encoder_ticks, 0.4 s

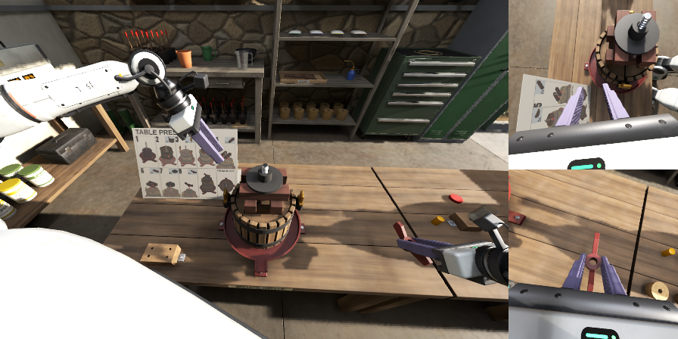R joints 66 71 -88 105 -108 37 6, 525 -298 109, 48 30 -82, 54 -84 1, 34. L joints 98 75 -89 108 -76 75 -24, 469 303 289, 23 -34 -91, -83 -56 0, 43. Torso joints 344. Base. Camera 145 34 617, 65 30 -70, 42 -91 0
2799,2854,1042,3245,820,2473,2121,34,3165,2904,1032,3272,1187,2901,1774,43,344,0,0,2048

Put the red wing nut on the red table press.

2882,2807,1067,3309,931,2579,2001,1,3167,2904,1033,3272,1188,2903,1774,43,343,0,0,2048
